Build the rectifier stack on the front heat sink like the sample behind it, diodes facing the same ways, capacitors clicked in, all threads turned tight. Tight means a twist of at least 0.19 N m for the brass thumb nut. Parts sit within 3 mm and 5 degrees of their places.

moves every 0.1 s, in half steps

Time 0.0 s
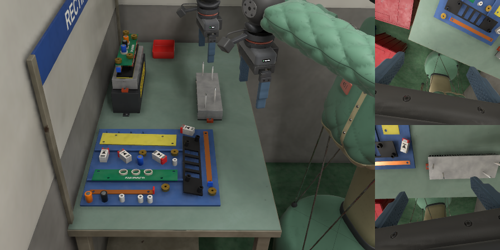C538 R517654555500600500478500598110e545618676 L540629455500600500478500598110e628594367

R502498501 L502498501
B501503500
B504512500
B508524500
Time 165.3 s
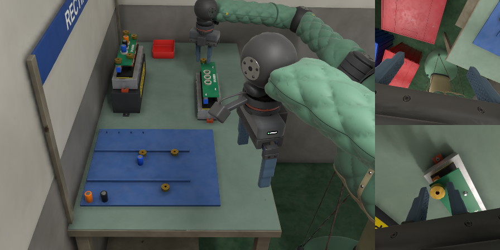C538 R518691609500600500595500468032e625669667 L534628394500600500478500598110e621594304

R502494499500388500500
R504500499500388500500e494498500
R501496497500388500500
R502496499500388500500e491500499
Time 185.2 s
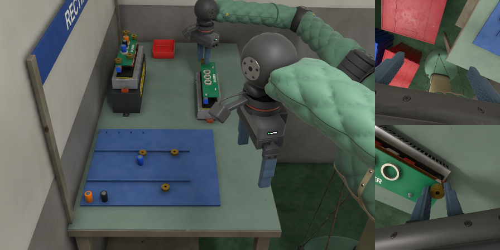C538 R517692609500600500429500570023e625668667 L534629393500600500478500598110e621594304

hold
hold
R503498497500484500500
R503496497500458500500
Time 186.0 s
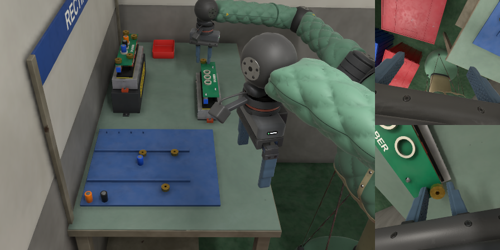C538 R517692609499600500401499510032e626668667 L534628394500600500478500598110e621594304

R504496499502388499500
R501496497500388500500
R501498497500388500500e491498499
R502496499500388500500
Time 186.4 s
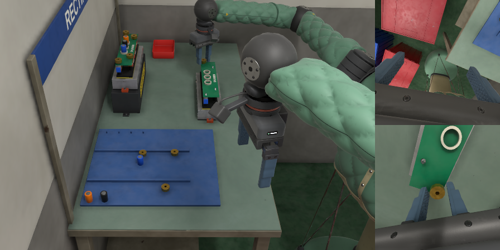C538 R518692609500600500418500442032e625668667 L534629393500600500478500598110e621594304

R504496499500392500500e491500499
R504496499500392500500
R502496499501392502500
R502494499501390502500e493498498
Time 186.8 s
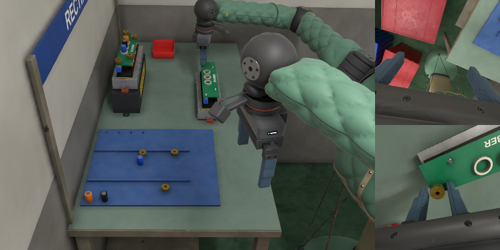C538 R518691609500600500495500400032e625668667 L534628394500600500478500598110e621594304

R504496499500388500500
R501496497500390500500
R501498497500392500500e491498499
R502496499500388500500
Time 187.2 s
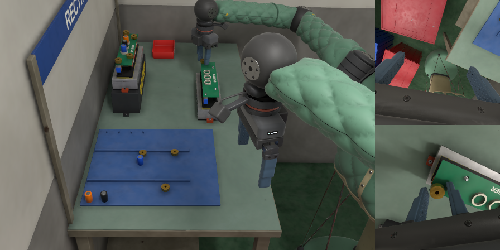C538 R518692609500600500569500428032e625669667 L534629393500600500478500598110e621594304

R502496499500402500500
R504496499500418500468e491498499
R504496499501446502500
R502496499501476502500
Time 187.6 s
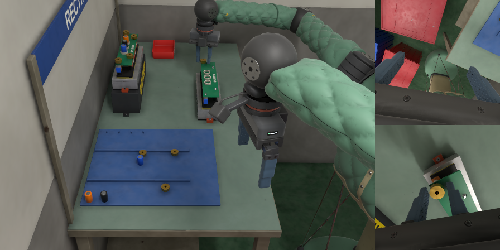C538 R518692609500600500597500475032e625669667 L534629393500600500478500598110e621595304

hold
hold
R503496497500518500500
R503496497500544500500
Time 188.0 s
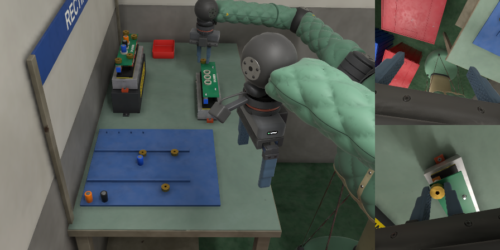C538 R518692609499600500597501477024e625669667 L534629394500600500478500598110e621594304

R503496497500572500500
R503496497499592498500e489498498
R504496499499604498500
R501496497500606500500
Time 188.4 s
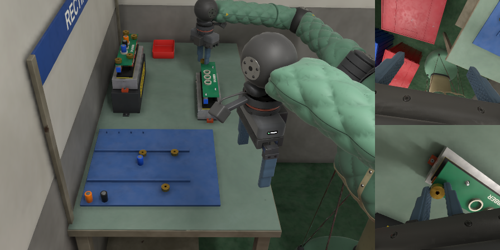C538 R518692609500600500566500425024e625669667 L534628394500600500478500598110e621594304

R501496497500608500500e491496499
R502496499500604500500
R502496499500606500500
R502496499500608500500e494498500
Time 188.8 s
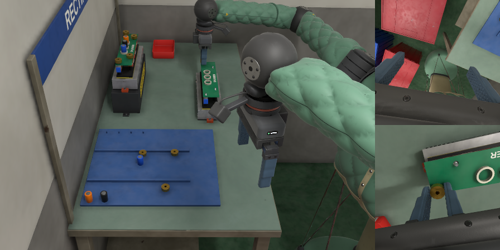C538 R518692609500600500495500400024e625668667 L534629393500600500478500598110e621593304

R501496497500608500500
R501496497500606500500
R501496497500604500500e494498500
R502498499500606500500
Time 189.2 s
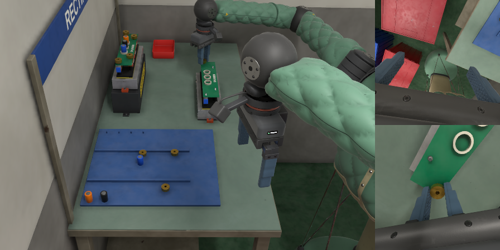C538 R518692609500600500426500433024e625668667 L534628394500600500478500598110e621594304

R502496499500598500500
R502496499500590500500
R502496499501580502500e494498500
R504496499501566502500
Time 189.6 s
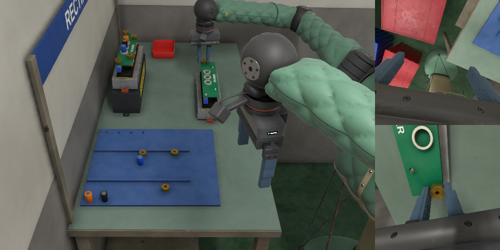C538 R518692609500600500401500487024e625668667 L534629393500600500478500598110e621594304

R503496497500554500500
R503496497500544500500
R502496499500536500500
R502496499500530500500
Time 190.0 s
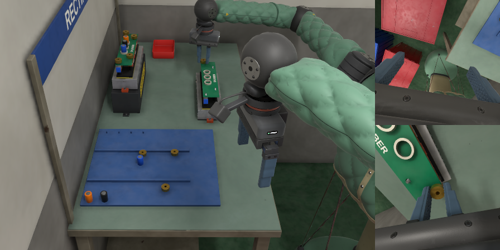C538 R517692609500600500403500523022e625668667 L534628394500600500478500598110e621594304

R502496499500520500500e491504499
R502496499500510500500
hold
hold
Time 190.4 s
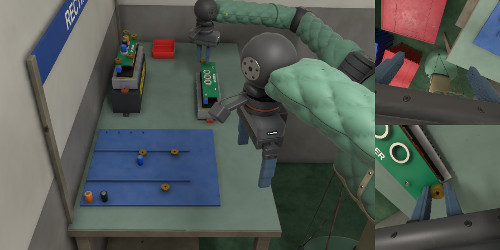C538 R517692609500600500406500534022e625669667 L534629393500600500478500598110e621595304

R504496499500502500510
R504496499500502500509
hold
hold
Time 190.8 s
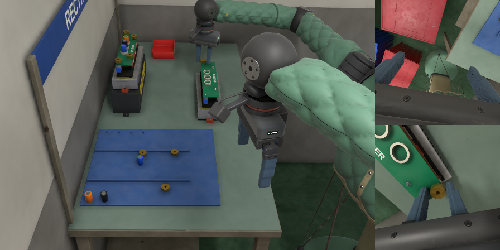C538 R518692609500600500406500535031e625669667 L534629394500600500478500598110e621595304

hold
R502490499
R502480499
R500468496
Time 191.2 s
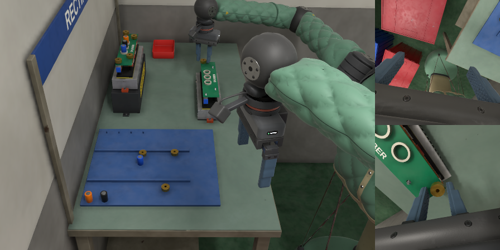C538 R518689609500600500406500535031e625668667 L534629394500600500478500598110e621595304

R500460489500498500500
R497466469500492500500
R491480443500486500500
R486492413500480500500
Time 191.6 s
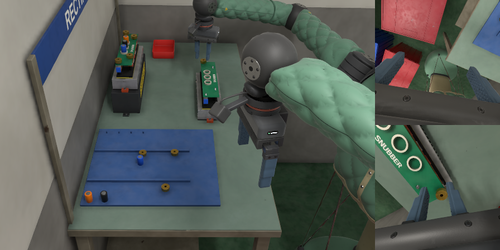C538 R516684600500600500404500528031e619665666 L534629393500600500478500598110e621595304

R482496391500476500500
R480496379500474500500
R478496374500472500505e402448473
R478496376500472500500e399442466
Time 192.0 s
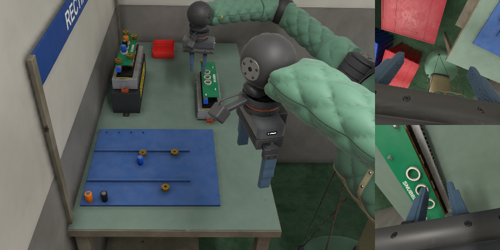C538 R511684575500600500400500509036e602656662 L534628393500600500478500598110e621594304

R479496373498472501500e394442459
R479496373498472501500e395446454
R478496374498474501500e391446445
R478496376500474500500e390446437
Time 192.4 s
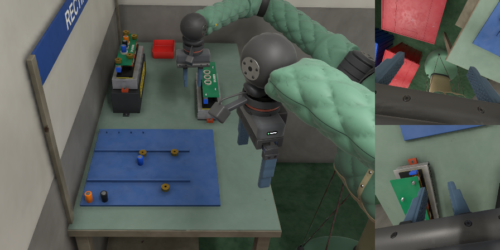C538 R506684549500600500401500489036e580644653 L534629393500600500478500598110e621594304

R479498371500472500500e389446429
R478498374499472503500
R477494372499472503500
R478494376498474501500
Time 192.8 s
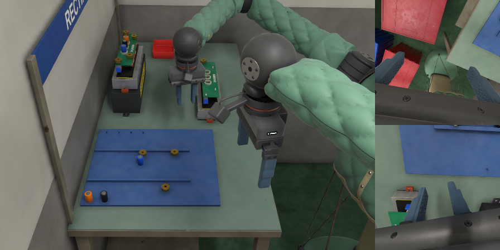C538 R500684521500600500405500469036e558634637 L534629393500600500478500598110e621594304

R479496371500472500500e401462403
R478496376500472500500
R479496373498472501500
R478506376498474501500
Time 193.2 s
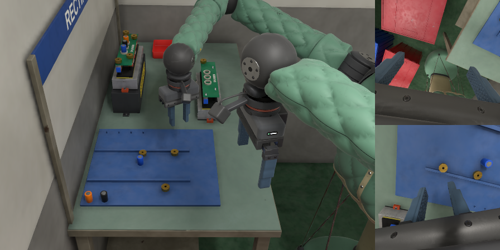C538 R495684495500600500413500450036e539627617 L534629393500600500478500598110e621594304

R478518376498474501500e421490387
R478536376500474500500
R476556376499472503500
R480570390499474503500
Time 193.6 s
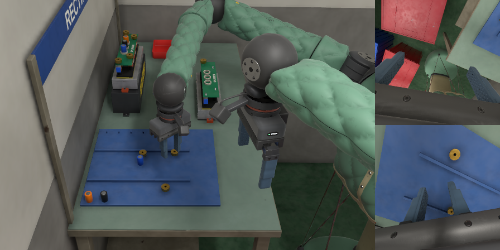C538 R490694468500600500425500434036e523627593 L534629393500600500478500598110e621594304

R483566410498478501500
R490550440498484501500e465526432
R495528470498492501500
R498510490
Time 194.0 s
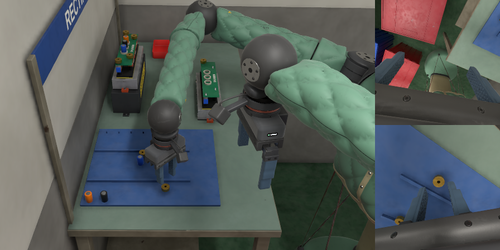C538 R488703456500600500432500427036e516631579 L534629393500600500478500598110e621593304

hold
hold
hold
hold
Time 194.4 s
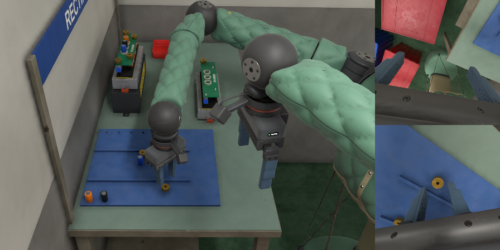C538 R488704456500600500432500427036e516631578 L534629393500600500478500598110e621594304

hold
R502498506
R503498507
hold
R501498504
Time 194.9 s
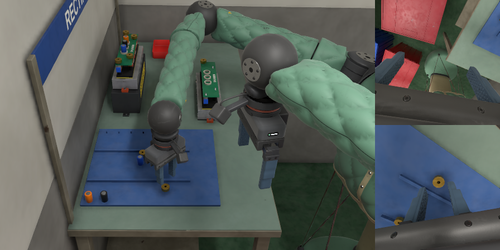C538 R488704457500600500432500427036e516631579 L534629393500600500478500598110e621594304

R501498502
hold
R501498502500498500500
R501500502
R498504501501498502500
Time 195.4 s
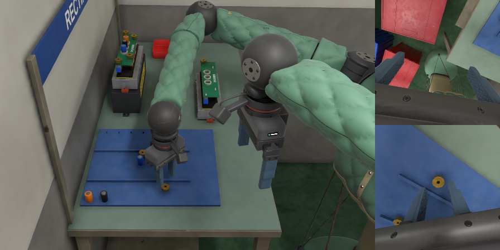C538 R488704457500600500433500426036e516632579 L534629393500600500478500598110e621594304

R498514501
R501522502
R501530502
R501532502
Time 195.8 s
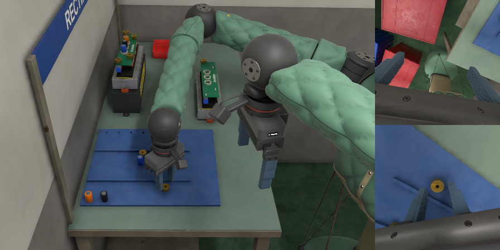C538 R487710457500600500433500426036e515634578 L534629393500600500478500598110e621594304

R501528502
R503522501
R503512501
R501504502
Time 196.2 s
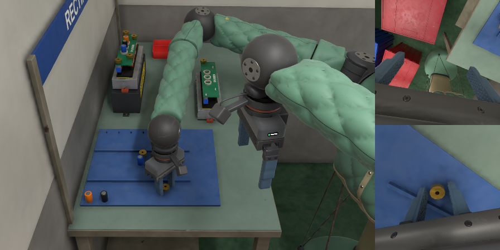C538 R487715457500600500433500426036e515637578 L534629393500600500478500598110e621594304

hold
R501498504500500500464
hold
hold
hold
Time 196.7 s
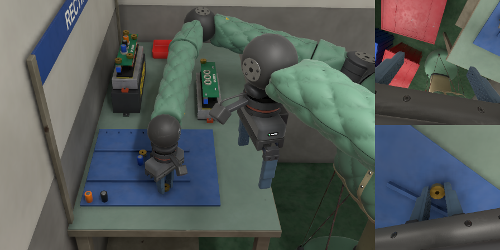C538 R487715457500600500433500426024e515637578 L534629393500600500478500598110e621594304

hold
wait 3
R503488501
R503476501500498500500
R502450506500494500500
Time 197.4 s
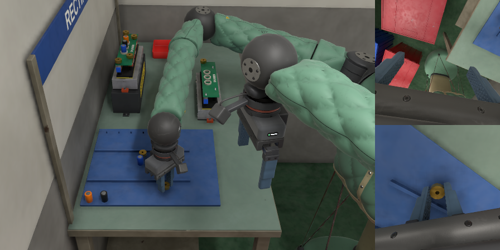C538 R487712457500600500434500425024e515636578 L534629393500600500478500598110e621594304

R504426516500488500500e509470507
R512410536500470500500
R518408559500452500500
R524412585499434498500
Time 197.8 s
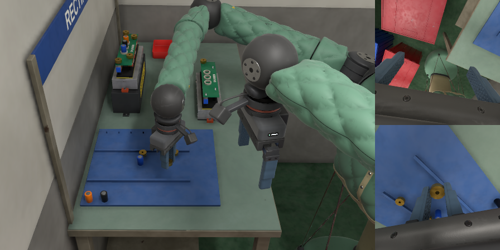C538 R489696464499600500451500413024e520629586 L534629393500600500478500598110e621594304

R528422601499424498500
R531448608500420500500e549506590
R531470610502416499500e552514591
R531488608502418499500e552528587
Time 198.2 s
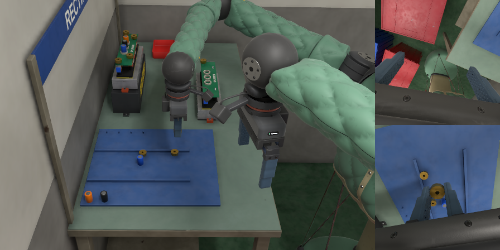C538 R496684488499600500515500401024e531629607 L534628393500600500478500598110e621594304

R531494610502416499500e560530591
R530498608501416497500
R531498610501416497500
R531498610500416500500
